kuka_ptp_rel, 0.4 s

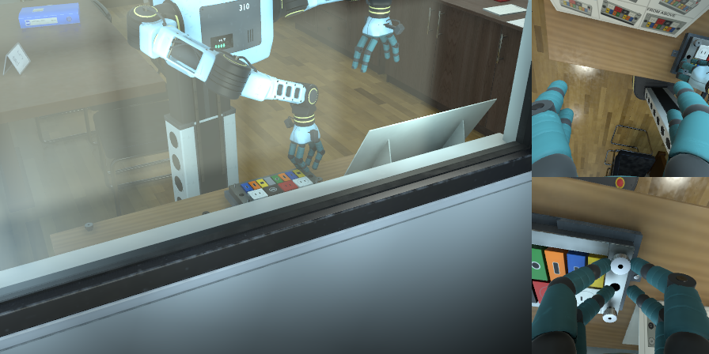R joints 75 -13 -118 85 -109 67 -163, 298 122 63, 9 0 -100, 1 100 0, 18, tips 18 -17 131, 19 18 132, -19 15 131, -19 -15 131. L joints 118 98 -103 133 -83 103 -54, 322 361 337, 0 0 -100, 0 -100 0, 112, tips 19 66 131, 19 -66 131, -19 -66 131, -19 66 131. Torso joints 788. Base. Camera 1538 -896 966, -71 49 -51, 59 81 -3

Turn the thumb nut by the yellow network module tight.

R: PTP_REL {A1 -2.61, A2 1.11, A3 2.28, A4 -0.25, A5 -0.91, A6 4.84, A7 31.96}
R: GRIP(0.0)
R: SET_thumb({thumb_x -0.1, thumb_y 12.8, thumb_z -6.1})
R: SET_index({index_x 0.0, index_y -19.2, index_z -9.3})
R: SET_middle({middle_x 0.0, middle_y -18.4, middle_z -8.7})
R: SET_ring({ring_x 0.0, ring_y 18.5, ring_z -8.7})
